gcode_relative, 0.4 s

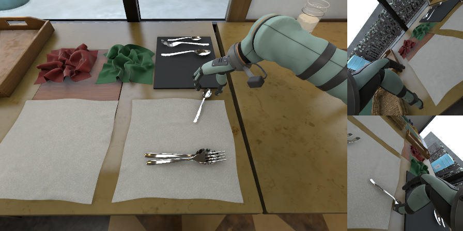R 598 -98 56, -1 0 -100, 40 92 0, 42, tips 12 12 104, 17 66 105, 4 66 105. L 345 442 186, 0 0 -100, -100 0 0, 81, tips 13 10 103, 18 -89 104, 3 -89 105. Base. Head 0 35. Camera 258 1 421, 56 0 -83, 0 -100 0

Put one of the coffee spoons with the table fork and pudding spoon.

T1 G91 G1 X14.4 Y-5.5 Z-13.7 A0.2 B0.1 C0.9 S41.9
